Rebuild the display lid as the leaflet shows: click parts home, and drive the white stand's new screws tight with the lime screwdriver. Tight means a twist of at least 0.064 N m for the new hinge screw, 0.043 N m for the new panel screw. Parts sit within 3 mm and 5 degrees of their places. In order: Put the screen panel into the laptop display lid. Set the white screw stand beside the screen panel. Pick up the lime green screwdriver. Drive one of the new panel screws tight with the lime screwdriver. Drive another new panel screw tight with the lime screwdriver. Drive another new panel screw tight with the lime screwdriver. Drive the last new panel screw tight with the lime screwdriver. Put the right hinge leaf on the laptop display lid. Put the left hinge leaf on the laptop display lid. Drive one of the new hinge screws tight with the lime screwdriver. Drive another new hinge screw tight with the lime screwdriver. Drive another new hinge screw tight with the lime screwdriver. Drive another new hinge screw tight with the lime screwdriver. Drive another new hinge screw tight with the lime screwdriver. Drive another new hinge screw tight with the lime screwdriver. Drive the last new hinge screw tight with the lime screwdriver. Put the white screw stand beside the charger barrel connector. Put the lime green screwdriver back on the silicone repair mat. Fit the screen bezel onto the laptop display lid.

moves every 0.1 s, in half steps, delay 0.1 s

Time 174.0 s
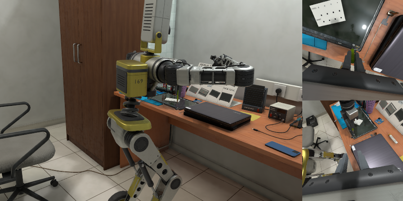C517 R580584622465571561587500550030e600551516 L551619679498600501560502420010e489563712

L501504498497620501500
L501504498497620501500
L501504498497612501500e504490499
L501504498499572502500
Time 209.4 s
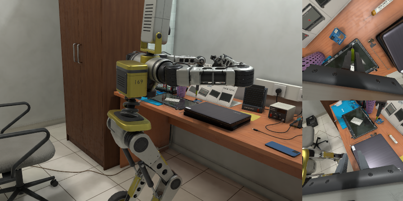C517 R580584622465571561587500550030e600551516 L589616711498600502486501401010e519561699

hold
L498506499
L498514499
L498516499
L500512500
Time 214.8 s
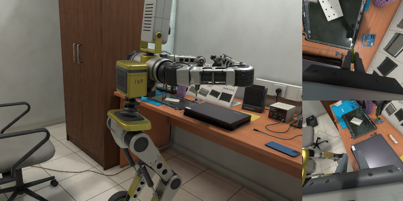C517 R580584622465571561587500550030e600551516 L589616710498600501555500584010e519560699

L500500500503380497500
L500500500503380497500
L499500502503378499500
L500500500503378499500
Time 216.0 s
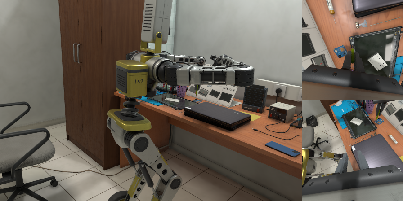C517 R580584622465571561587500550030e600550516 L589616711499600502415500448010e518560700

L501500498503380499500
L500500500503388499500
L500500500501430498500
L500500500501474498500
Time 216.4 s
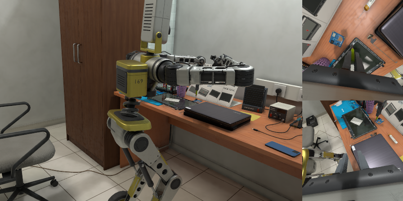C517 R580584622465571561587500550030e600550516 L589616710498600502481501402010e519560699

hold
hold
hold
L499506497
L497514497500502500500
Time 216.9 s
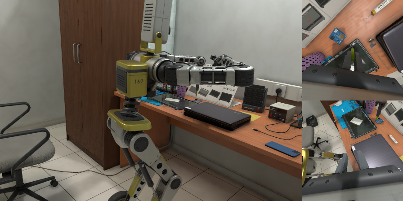C517 R580584622465571561587500550030e600550516 L589616710498600502486502401010e518561700

L497516497
L498512499
L500508500
L500508500
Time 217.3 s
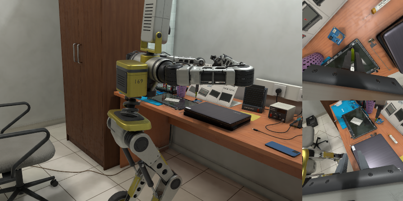C517 R580584622465571561587500550030e600550516 L589619710498600502485502401010e518562700

hold
L500510500499508502500
L500510500499550502500
L499510502497594501500
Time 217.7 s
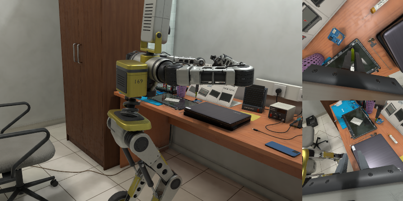C517 R580584622465571561587500550030e600550516 L589619710498600502470502405010e518562700

L499510502497616503500
L500510500497622503500
L500510500497624503500
L500510500497622503500
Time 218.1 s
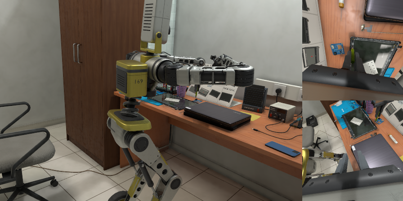C517 R580584622465571561587500550030e600550516 L589619710498600502407499462010e518561700

L500510500497622503500
L500510500497622503500
L498510499497622503500
L498510499497622503500
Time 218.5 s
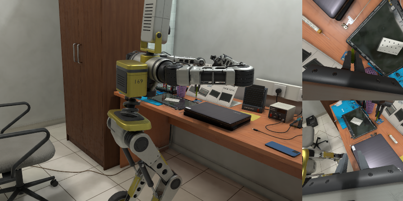C517 R580584622465571561587500550030e600550516 L589619710498600502413497549010e518561700

L498510499497622503500
L498510499497622503500
L498510499497622503500
L498510499496622505500
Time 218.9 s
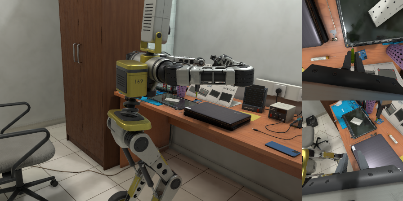C517 R580584622465571561587500550030e600550516 L589619710499600502484498599010e518561700

L498510499496622505500
L498510499499622504500
L498510499499622504500
L497510501497622503500
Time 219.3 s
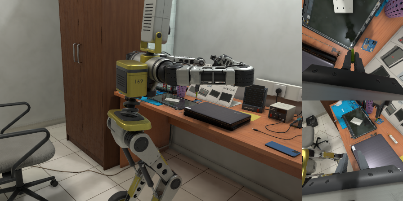C517 R579584622465571561587500550030e600550516 L589619710499600502567499574010e518561700

L497510501496622505500
L497510501499622504500
L497510501499622504500
L497510501499622504500
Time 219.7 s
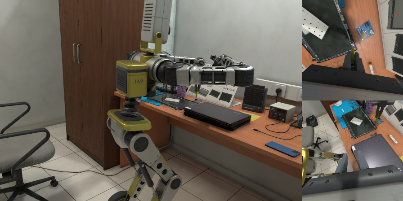C517 R580584622465571561587500550030e600550516 L589619710499600502600501493010e518561700

L497510501499622504500
L499510502499622504500
L499510502497622503500
L499510502497614501500
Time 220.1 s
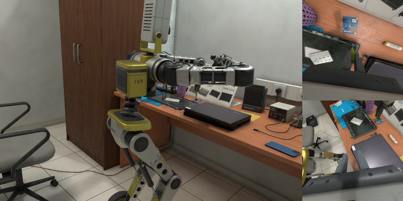C517 R580584622465571561587500550030e600550516 L589619710498600501557502418010e518561699

L499510502499572502500
L500510500500528500500
hold
hold
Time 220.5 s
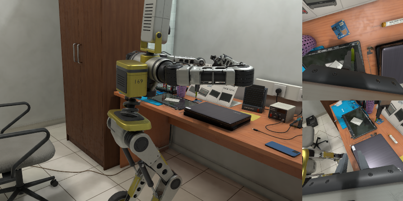C517 R580584622465571561587500550030e600550516 L589619710498600502528502404010e518561700

L499502502500490500500
L500494500500474500500
L500490500501444498500
L502488501503418499500
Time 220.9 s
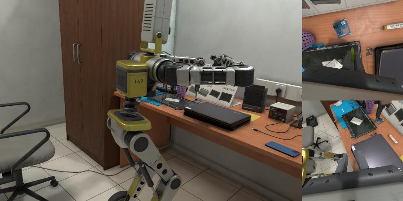C517 R580584622465571561587500550030e600550516 L589618710498600501548502412010e518560700

L502492501503398499500
L503492499503386499500
L500492500503382497500
L500492500503380497500
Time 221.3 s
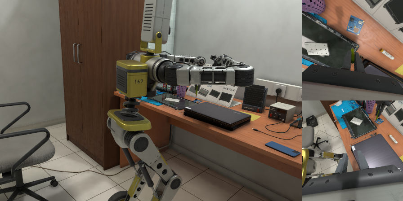C517 R580584622465571561587500550030e600550516 L589616710498600502597502475010e518560700

L500496500501378498500e500492500
L500500500501378498500
L500500500503380497500
L500500500503380497500
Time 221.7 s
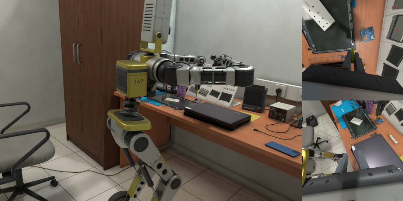C517 R580584622465571561587500550030e600551516 L589616710498600502580500560010e518559700

L499500502503380499500
L499502502503380499500
L500502500503380499500
L500500500503380497500
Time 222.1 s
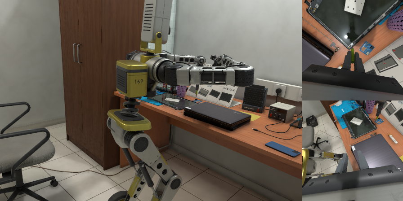C517 R580584622465571561587500550030e600550516 L589616710498600502503498600010e518559700

L500500500503380497500
L498500499503378499500
L498500499501378498500
L500500500503380497500
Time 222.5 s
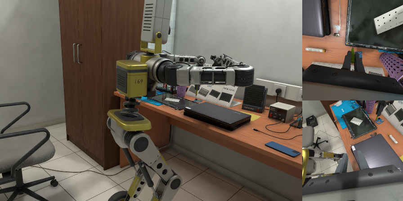C517 R580584622465571561587500550030e600550516 L589616710498600502417498555010e518560700

L500500500503380497500
L500500500503380499500
L500500500501380498500
L501500498503378499500
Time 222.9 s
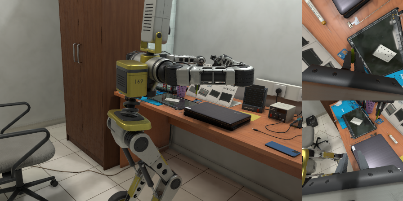C517 R580584622465571561587500550030e600550516 L589616710498600502402498480010e518560700

L500500500503378499500
L500500500503380497500
L500500500503380497500e499492502
L500500500501388498500
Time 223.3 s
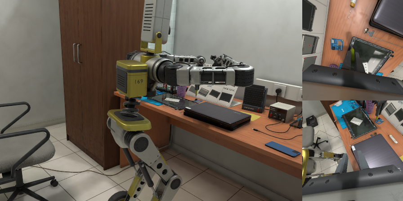C517 R580584622465571561587500550030e600551516 L589616710498600502455501411010e518560700

L500498500501430498500
L499500497500474500500
L500500500
hold
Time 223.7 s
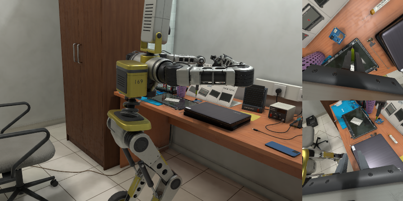C517 R580584622465571561587500550030e600551516 L589616710498600502485501401010e518559700

L500500500
hold
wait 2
L498508499
L498514499
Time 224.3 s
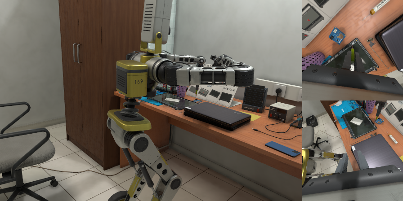C517 R580584622465571561587500550030e600551516 L588617710498600502485501401010e518560700

L500514500
L500510500
L500508500
L500506500
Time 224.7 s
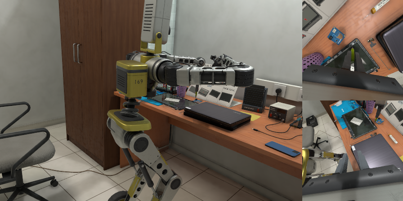C517 R580584622465571561587500550030e600551516 L588619710498600502485501401010e518561700

L500504500
L500504500500510500500
L500502500500550500500
L502500501497594501500
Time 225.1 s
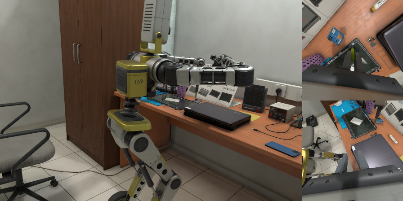C517 R580584622465571561587500550030e600551516 L588620710498600502469501405010e518561700

L502500501497616501500
L500500500497620501500
L500500500497622501500
L502500501497622501500
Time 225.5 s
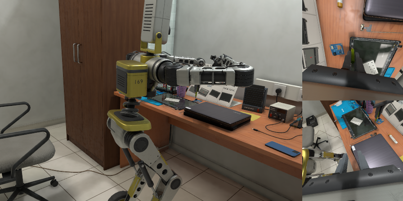C517 R580584622465571561587500550030e600551516 L588620710498600502407498463010e518561700

L502500501497620501500
L502500501497620501500
L502500501497620501500
L503500499497620501500
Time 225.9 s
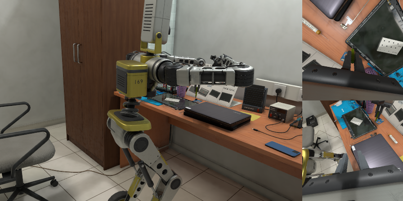C517 R580584622465571561587500550030e600551516 L588620710497600502413496550010e518561700

L503500499496620501500
L503500499496622501500
L503500499496622501500
L503500499496620501500
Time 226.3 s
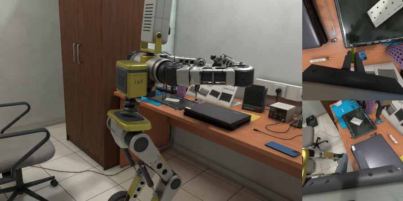C517 R580584622465571561587500550030e600551516 L588620710497600503485497599010e519561699

L501500498496620501500
L501500496496622501500
L501500496493622502500
L501500496493620502500
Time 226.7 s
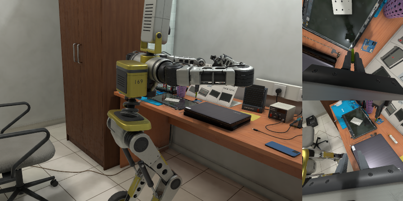C517 R580584622465571561587500550030e600551516 L588620710497600503568500573010e518561700

L501500496493620502500
L501500496496620501500
L501500496496620501500
L501500496495622502500
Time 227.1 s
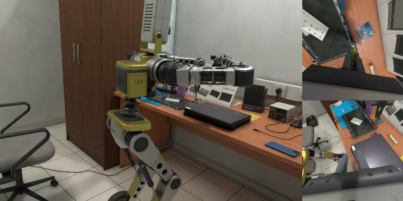C517 R580584622465571561587500550030e600551516 L588620710498600503600502492010e518561700

L501500496495622502500
L499500496495620502500
L499500496495620502500
L499500496494612504500
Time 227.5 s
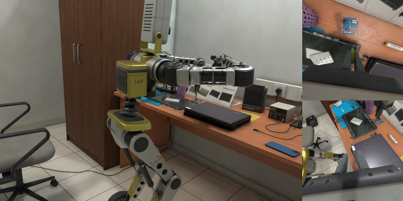C517 R580584622465571561587500550030e600551516 L589620710499600503556503417010e518561700

L499500497495572502500
hold
hold
L499500497499500502500
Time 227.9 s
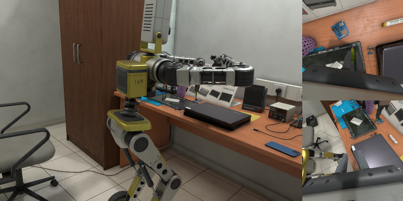C517 R580584622465571561587500550030e600551516 L589620710499600502527502404010e518561700

hold
hold
L500496500
L500494500498492499500
